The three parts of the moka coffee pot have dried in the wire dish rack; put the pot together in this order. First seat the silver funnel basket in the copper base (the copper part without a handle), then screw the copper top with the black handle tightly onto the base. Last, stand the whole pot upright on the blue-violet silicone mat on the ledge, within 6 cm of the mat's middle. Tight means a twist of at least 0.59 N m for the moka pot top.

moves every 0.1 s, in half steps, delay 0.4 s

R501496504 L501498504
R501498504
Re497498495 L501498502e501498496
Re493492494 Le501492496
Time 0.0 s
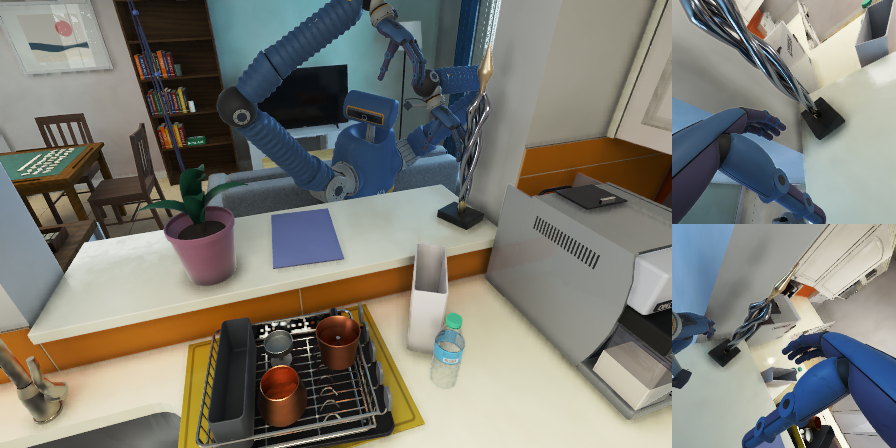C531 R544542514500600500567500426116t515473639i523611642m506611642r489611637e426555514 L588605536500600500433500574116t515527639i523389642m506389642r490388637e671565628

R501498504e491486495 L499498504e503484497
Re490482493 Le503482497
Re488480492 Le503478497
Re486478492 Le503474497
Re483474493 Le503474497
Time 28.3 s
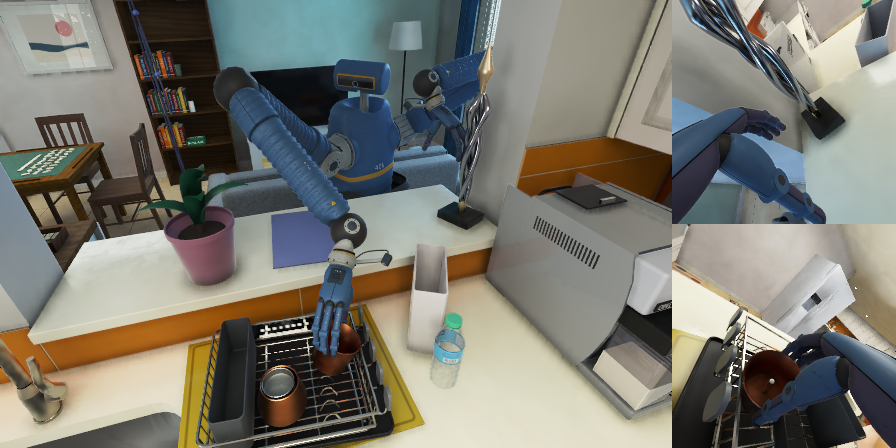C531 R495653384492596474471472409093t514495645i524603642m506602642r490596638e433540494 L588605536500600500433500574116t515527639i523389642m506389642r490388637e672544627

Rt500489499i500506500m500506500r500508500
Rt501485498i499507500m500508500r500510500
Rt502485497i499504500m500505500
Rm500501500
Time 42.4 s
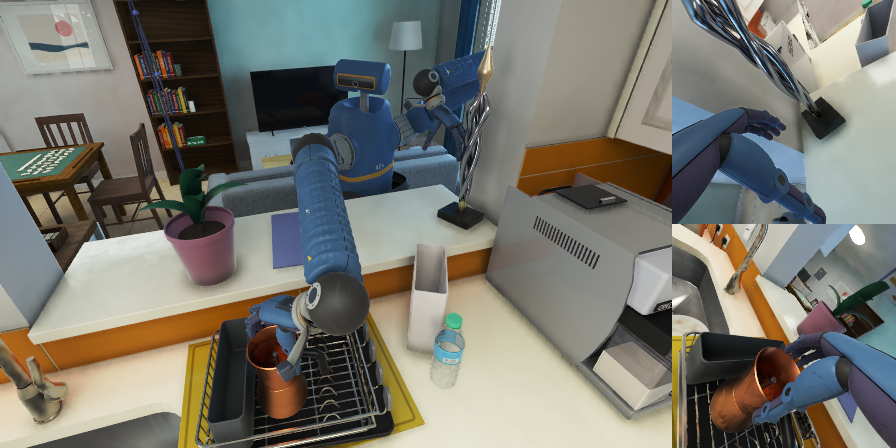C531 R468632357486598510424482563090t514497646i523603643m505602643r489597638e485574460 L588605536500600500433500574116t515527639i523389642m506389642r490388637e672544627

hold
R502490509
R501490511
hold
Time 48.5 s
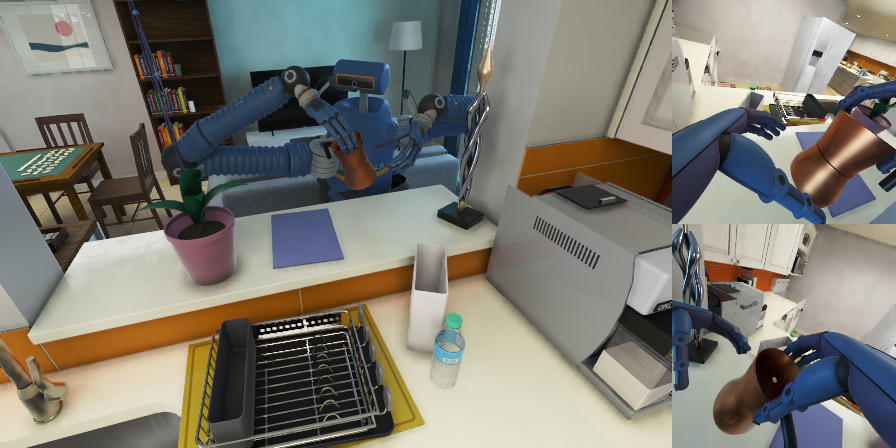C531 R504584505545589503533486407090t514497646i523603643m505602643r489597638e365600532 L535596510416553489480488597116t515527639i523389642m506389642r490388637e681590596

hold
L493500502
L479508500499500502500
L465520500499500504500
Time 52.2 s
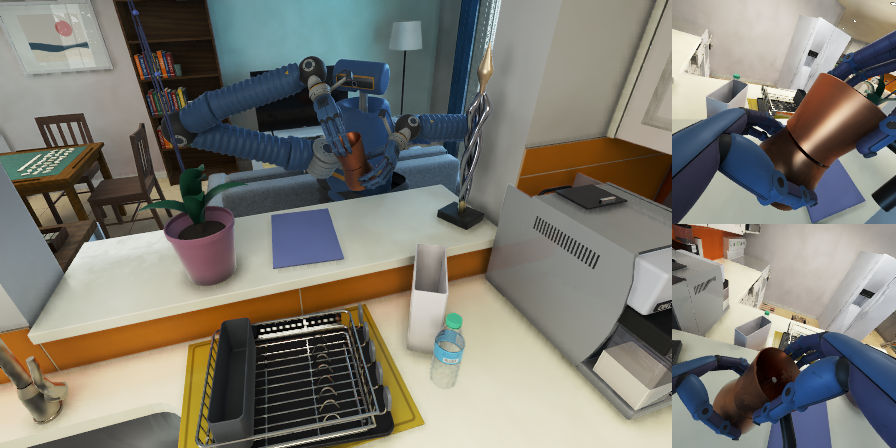C531 R506584505537593498489503401090t514497646i523602643m505602643r489597638e372566544 L515608508413548488481488597087t515508643i523408642m506404642r489404638e671598579

R506494500520554510500e563436470
R504496499520554510500e564440475
R504496499519554512500e563448470 L499496502
R506494502519554512500e564446479 Lt501457496i498532495m500520497r501506500
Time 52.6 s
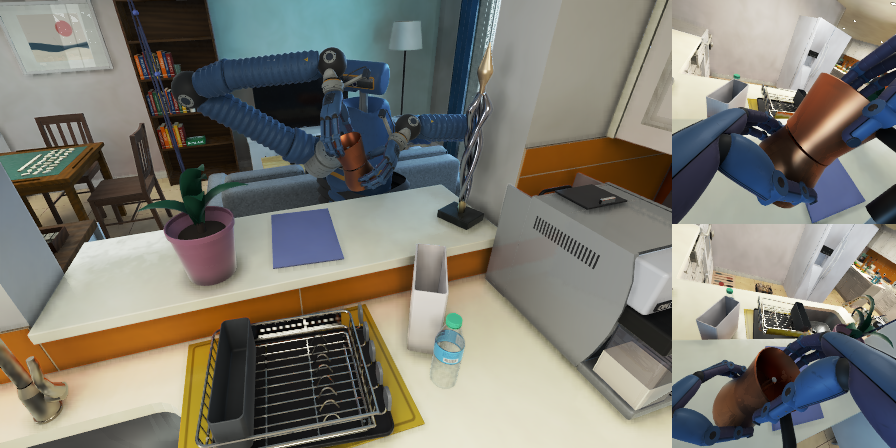C531 R507583505529596498449514415090t514497646i523602643m505602643r489597638e385541553 L515608508413548488480488597087t516506643i523406643m506402643r489402638e671598579

R506496500520554510500
R504494499516548509500e551462484
R502496501514540508500e536486463
R501498498513532506500
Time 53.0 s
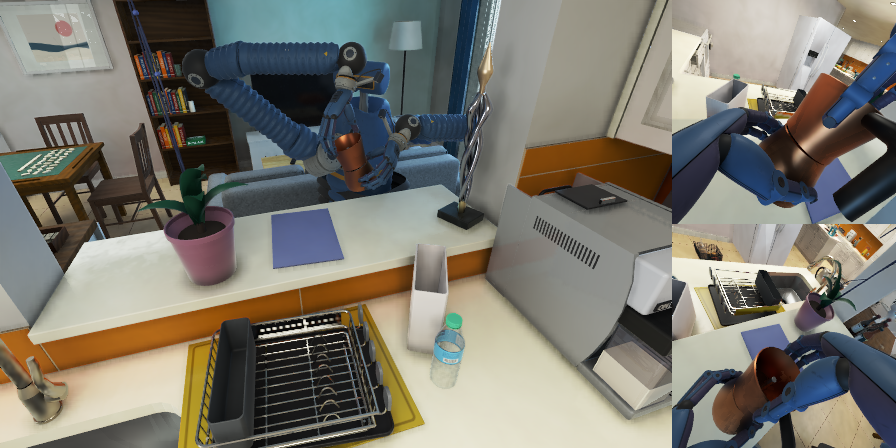C531 R507583504521598502419519445090t514498646i523603643m505602643r489597638e399529549 L515609507413548489481488597087t516506643i523406642m505402643r489402638e671598579

R501496498509526505500
R501496504507520504500
R503494505505516504500
R501494502504510501500
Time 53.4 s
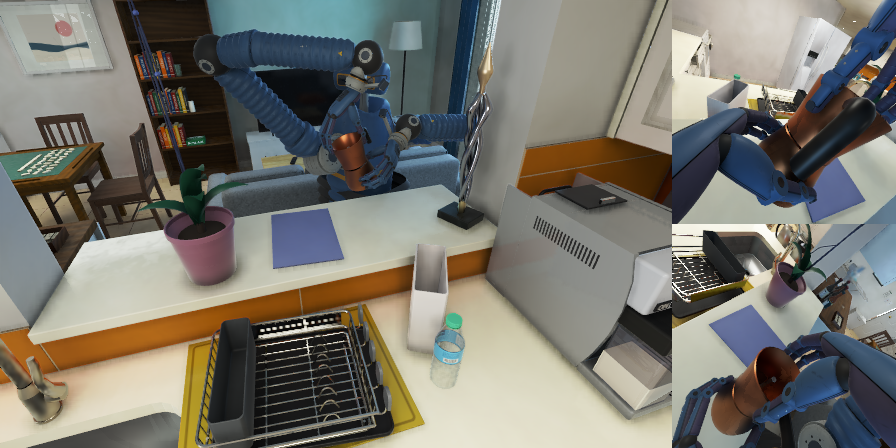C531 R508583503516598507404518478090t514498646i523603643m505602643r489597638e408522547 L515608508413548488480488597087t515505643i523405642m506401642r489401638e670598579

R499496502502504501500
hold
R499496504
hold
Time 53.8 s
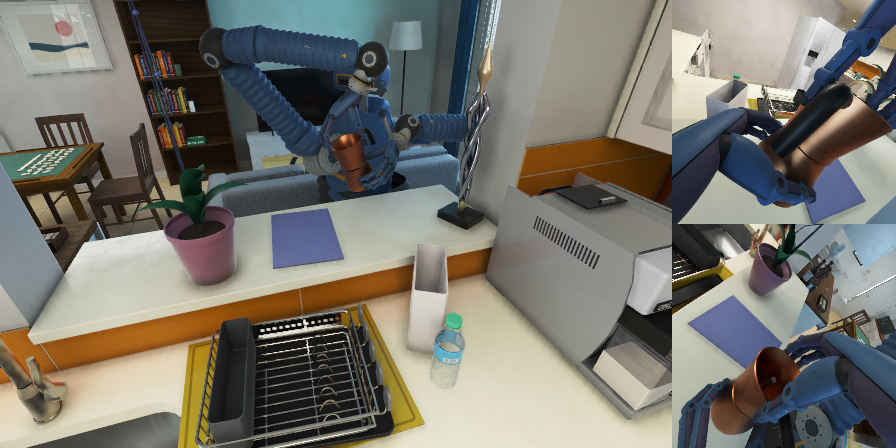C531 R508583503515598510401516493090t514498646i523603643m505602643r489597638e413518549 L515608507413548488481488597087t515505643i523405642m506401642r489401638e671598579

hold
hold
L501494504
hold
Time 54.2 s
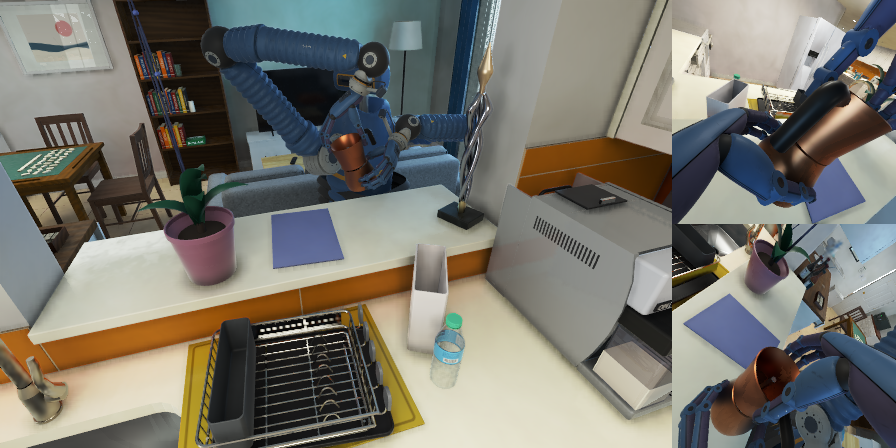C531 R508583503515598510401516494090t514498646i523603643m505602643r489597638e413518549 L515608507413548489480488597087t515505643i523405642m506401642r489401638e670598579

hold
hold
R498494506497488497500e484518483
R496492507491474495500
R492490506490466493500
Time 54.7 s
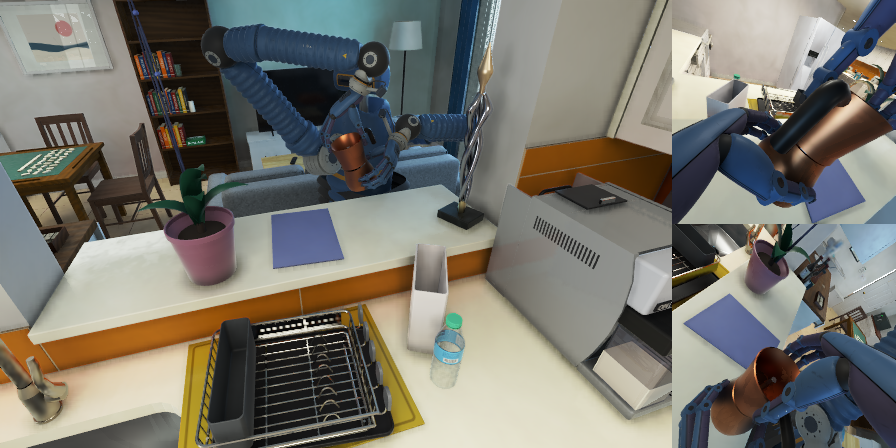C531 R508583503515598510401516494090t514498646i523603643m505602644r489597638e413518549 L515608507413548489480488597087t515505643i523405642m506401642r489401638e670598579

R492488506488466492500
R494490507488464492500e458544473
R496492507487464494500e457548469
R496494505487464494500
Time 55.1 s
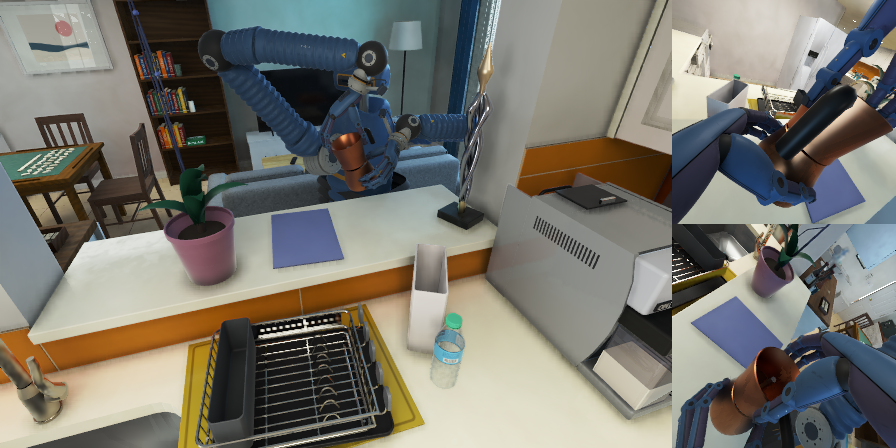C531 R507583503516598508403517481090t514498646i523603643m505602644r489597638e407523546 L515608507413548488480488597087t515505643i523405642m506401642r489401638e670598579

R496496505490464493500
R496496507490464493500e459552482
R494496507487466494500e462538508
R496496507487466494500e463542504
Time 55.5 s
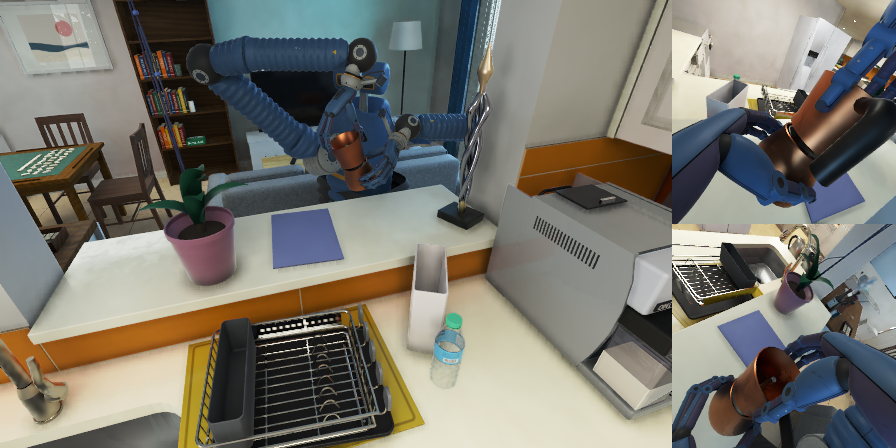C531 R506582503519598504413519454090t514498646i523603643m505602644r489597638e397533542 L515608507413548488480488597087t515505643i523405642m506401642r489401638e670598579

R496496507488464492500e462546503
R496498505488464492500e458546507
R494496505487464494500
R494498505487464494500
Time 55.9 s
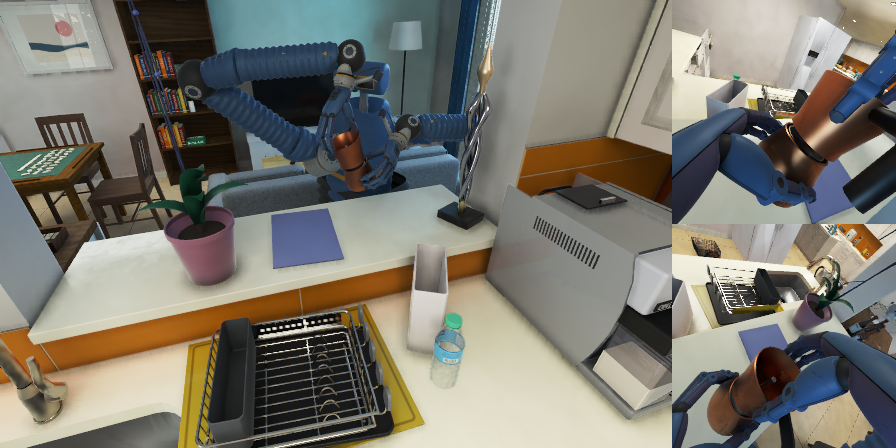C531 R505582503523597501429518432090t514498646i523603643m505602644r489597638e389542542 L515608507413548489481488597087t515505643i523405642m506401642r489401638e671598579

R498498501487464494500
R498498501487466494500
R497496503487466494500
R496496505487464494500
